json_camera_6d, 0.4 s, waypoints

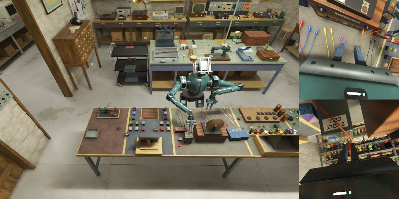R 473 356 1792, 1 98 -18, 100 -2 -3, 11. L 718 111 1922, -16 92 35, -98 -13 -13, 31. Base. Camera 2500, -2 -71 -71
{"right": {"position": [0.473, 0.356, 1.792], "rotation": [0.028, 0.180, 0.983, 1.000, -0.017, -0.025], "gripper": 0.011}, "left": {"position": [0.718, 0.111, 1.922], "rotation": [0.078, 0.368, -0.927, -0.983, -0.125, -0.132], "gripper": 0.031}, "base": [0.000, 0.000, 0.000]}

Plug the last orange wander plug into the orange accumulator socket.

{"right": {"position": [0.472, 0.367, 1.803], "rotation": [0.024, 0.180, 0.983, 1.000, -0.014, -0.022], "gripper": 0.000}, "left": {"position": [0.718, 0.111, 1.923], "rotation": [0.078, 0.368, -0.927, -0.983, -0.125, -0.132], "gripper": 0.031}, "base": [0.000, 0.000, 0.000]}
